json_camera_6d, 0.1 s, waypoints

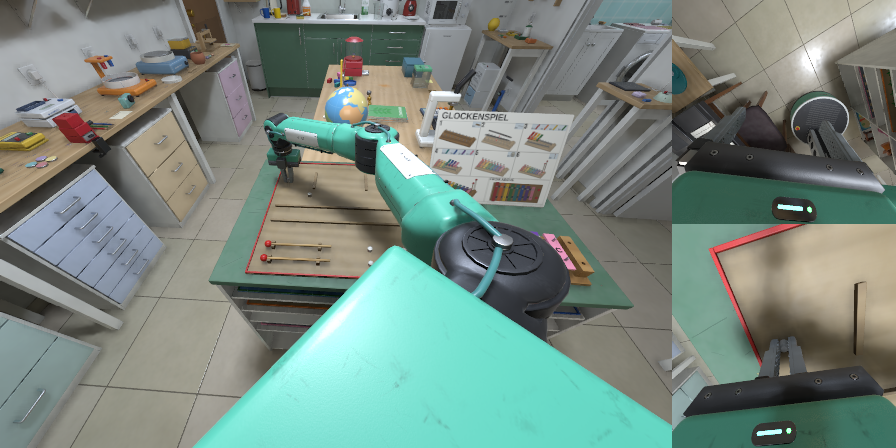R -186 -177 909, 0 67 75, 99 9 -8, 13. L -589 272 104, 0 67 75, 69 -54 48, 110. Base. Head -46 48. Camera 579, 0 -67 -75
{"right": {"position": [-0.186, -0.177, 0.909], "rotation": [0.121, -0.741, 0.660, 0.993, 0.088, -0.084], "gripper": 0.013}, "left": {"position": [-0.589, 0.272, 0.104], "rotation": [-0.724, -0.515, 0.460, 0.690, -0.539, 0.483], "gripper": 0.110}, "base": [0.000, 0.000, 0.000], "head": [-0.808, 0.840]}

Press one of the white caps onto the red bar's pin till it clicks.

{"right": {"position": [-0.166, -0.196, 0.873], "rotation": [0.121, -0.741, 0.660, 0.993, 0.088, -0.083], "gripper": 0.000}, "left": {"position": [-0.589, 0.272, 0.104], "rotation": [-0.724, -0.515, 0.459, 0.690, -0.539, 0.483], "gripper": 0.110}, "base": [0.000, 0.000, 0.001], "head": [-0.798, 0.839]}
